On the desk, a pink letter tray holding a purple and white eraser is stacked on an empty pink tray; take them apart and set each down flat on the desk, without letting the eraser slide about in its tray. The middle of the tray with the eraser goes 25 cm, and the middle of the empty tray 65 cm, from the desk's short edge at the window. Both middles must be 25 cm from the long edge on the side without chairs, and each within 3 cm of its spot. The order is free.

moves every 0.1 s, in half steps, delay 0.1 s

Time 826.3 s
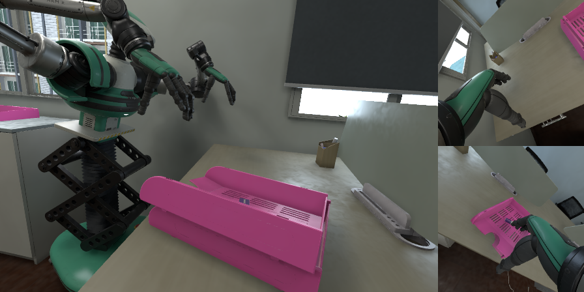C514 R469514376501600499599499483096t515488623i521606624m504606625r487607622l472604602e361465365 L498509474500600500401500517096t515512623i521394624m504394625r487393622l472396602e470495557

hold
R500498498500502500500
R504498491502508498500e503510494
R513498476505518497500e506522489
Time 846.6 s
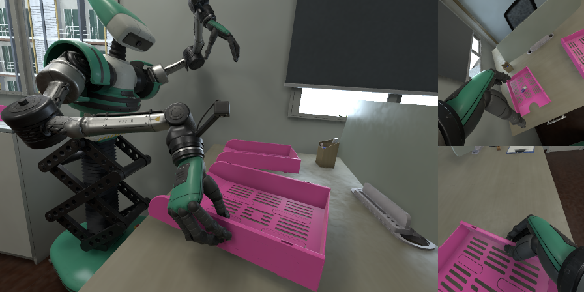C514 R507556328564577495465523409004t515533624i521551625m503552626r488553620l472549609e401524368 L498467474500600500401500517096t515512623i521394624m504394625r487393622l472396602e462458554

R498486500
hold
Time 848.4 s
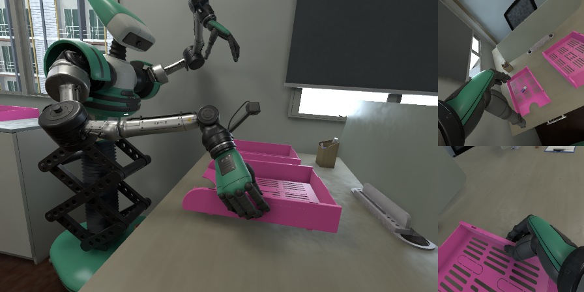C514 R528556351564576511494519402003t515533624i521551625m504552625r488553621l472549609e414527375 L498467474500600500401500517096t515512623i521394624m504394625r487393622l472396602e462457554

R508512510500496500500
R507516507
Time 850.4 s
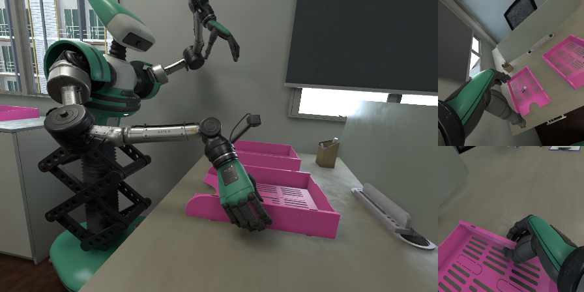C514 R530563353563576511497517402024t515526624i521564625m504564625r487563621l472563609e415529377 L498467474500600500401500517096t515512623i521394624m504394625r487393622l472396602e462458554

R500478500t500492500i500511500m500510500r500511500l500512500
R500460500t500486500i500515500m500515500r500515500l500513500
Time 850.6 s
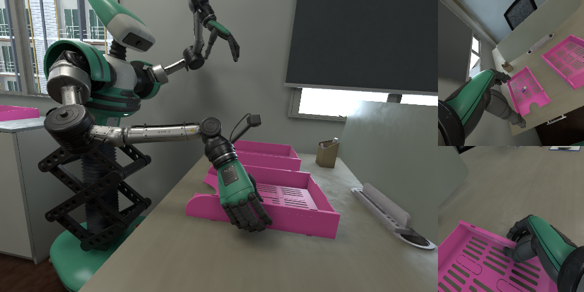C514 R530562353563577511497517402023t515527624i521565625m504566625r487565622l472568609e415529377 L498467474500600500401500517096t515512623i521394624m504394625r487393622l472396602e462458554

R500444500t500482500i500517500m500517500r500516500l500517500
R498436500t500481500i500518500m500518500r500518500l500517498
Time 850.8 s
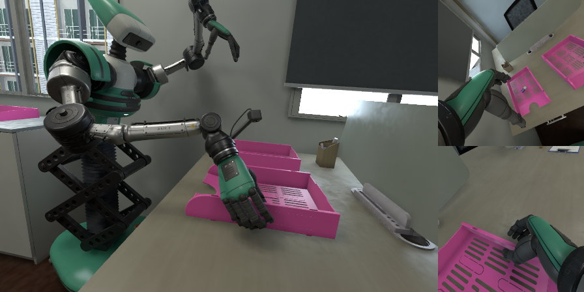C514 R530559353563576511497517402039t515520624i521574625m504574625r487574622l472576609e415528377 L498467474500600500401500517096t515512623i521394624m504394625r487393622l472396602e462458554

R494432499t500481500i500518500m500518500r500518500l500516496
R487432495t500482500i500515501m500518500r500518500l500513494e497474483
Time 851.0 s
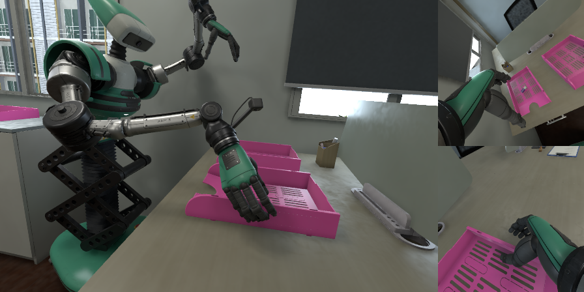C514 R530552353563577511497517402061t515509624i521585625m504585625r487585622l472589609e415526376 L498467474500600500401500517096t515512623i521394624m504394625r487393622l472396602e462458554

R477434492t500485499i500514499m500516500r500515500l500510495
R462436485r500510500l500507496
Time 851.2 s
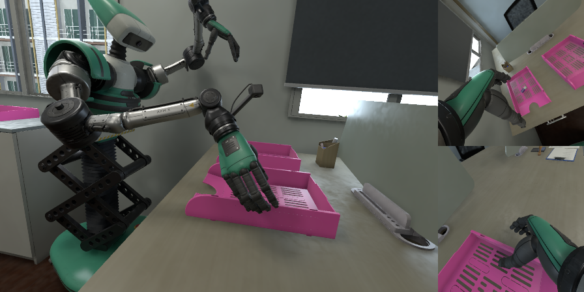C514 R528545353563576511497517402085t515497625i521597626m504597626r487597622l473596607e415524374 L498467474500600500401500517096t515512623i521394624m504394625r487393622l472396602e462458554

R447438480t500496499i500505499l499506497
R441440477l499506497
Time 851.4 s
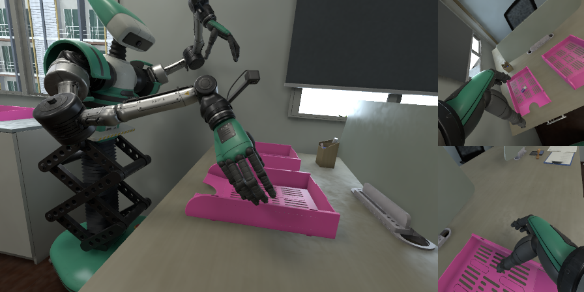C514 R525539352564576511497517402096t515489623i521604625m504605626r487605622l473598605e413522372 L498467474500600500401500517096t515512623i521394624m504394625r487393622l472396602e462457554

R443446479
R454456483
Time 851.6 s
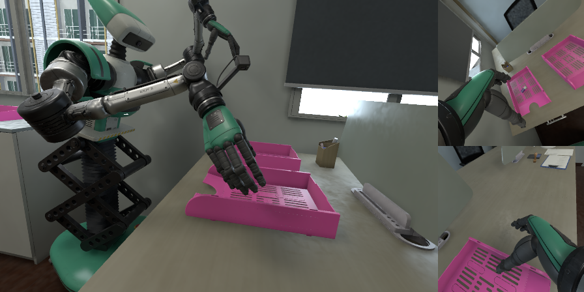C514 R519532349564576511497517402096t515488623i521604625m503607626r487607622l472602603e408520368 L498467474500600500401500517096t515512623i521394624m504394625r487393622l472396602e462458554

R466468487
R481480492
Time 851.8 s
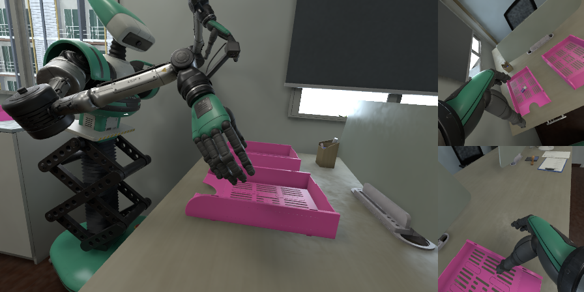C514 R514528347564576511497517402096t515488623i521604625m503607626r487607622l472604602e404518366 L498467474500600500401500517096t515512623i521394624m504394625r487393622l472396602e462457554

R491492496
hold
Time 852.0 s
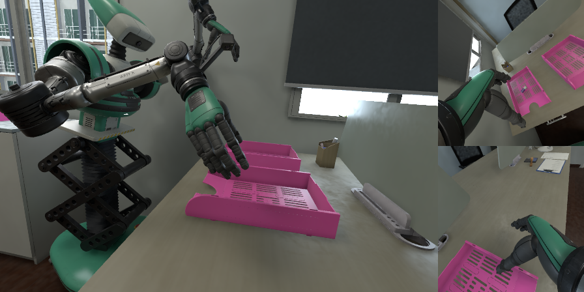C514 R511525346564576511497517402096t515488623i521604625m503607626r487607622l472604602e402517365 L498467474500600500401500517096t515512623i521394624m504394625r487393622l472396602e462457554

hold
hold
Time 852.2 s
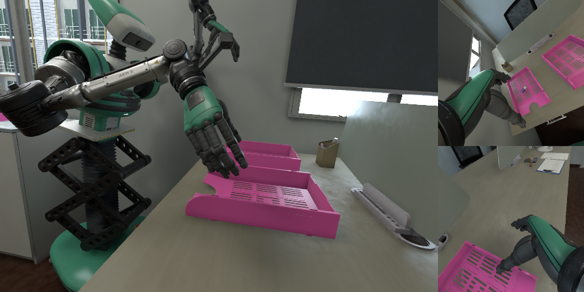C514 R511525346563576511497517402096t515488623i521604625m503607626r487607622l472604602e402516365 L498467474500600500401500517096t515512623i521394624m504394625r487393622l472396602e462458554

hold
hold
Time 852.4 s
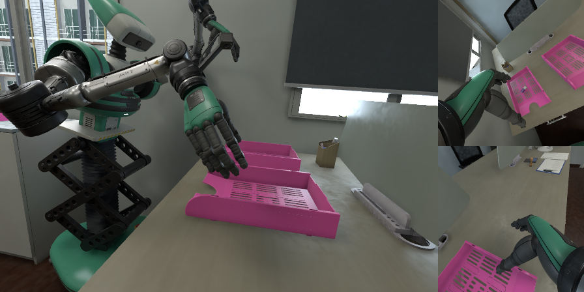C514 R511525346563577511497517402096t515488623i521604625m503607626r487607622l472604602e402516365 L498467474500600500401500517096t515512623i521394624m504394625r487393622l472396602e462457554

hold
hold
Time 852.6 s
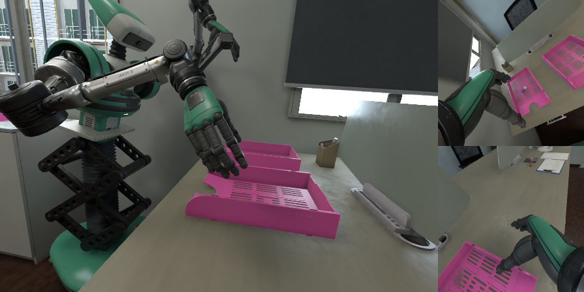C514 R511525346563577511497517402096t515488623i521604625m503607626r487607622l472604602e402516365 L498467474500600500401500517096t515512623i521394624m504394625r487393622l472396602e462457554

hold
hold
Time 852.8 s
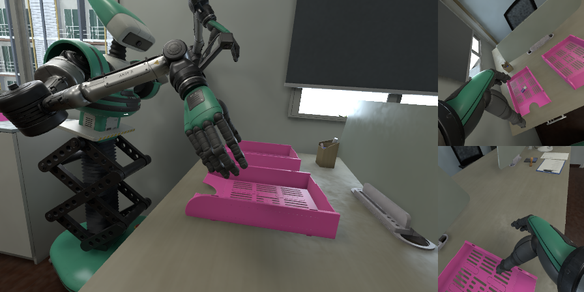C514 R511525346563577511497517402096t515488623i521604625m503607626r487607622l472604602e402516365 L498467474500600500401500517096t515512623i521394624m504394625r487393622l472396602e462457554

done
